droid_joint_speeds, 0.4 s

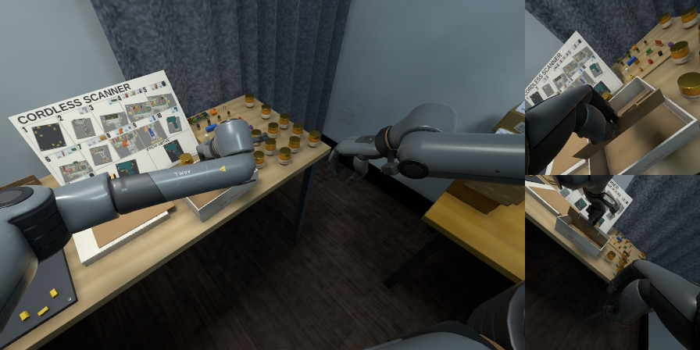R joints 88 113 -109 138 76 -28 18, 472 -306 169, 1 0 -100, 87 49 0, 24, tips 17 26 123, 25 67 124, 6 67 125, -13 40 66. L joints 69 26 -79 88 35 -94 105, 626 3 109, 3 8 -100, -88 -47 -7, 0, tips 17 -39 123, 24 -54 125, 6 -53 124, -14 -42 56. Torso joints 658. Base. Camera 127 -18 612, 66 -15 -74, -22 -97 0

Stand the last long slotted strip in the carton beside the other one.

[0.00, 0.00, 0.00, 0.00, 0.00, 0.00, 0.00, 0.75, 0.000, 0.000, 0.000, 0.000, 0.000, 0.000, 0.000, 0.000, 0.000, 0.000, 0.000, 0.000, -0.04, 0.00, -0.02, -0.01, -0.05, 0.06, 0.04, 1.00, 0.000, 0.000, 0.000, 0.000, 0.000, 0.000, 0.000, 0.000, 0.000, 0.000, 0.000, 0.000, 0.000, 0.000, 0.000, 0.000]
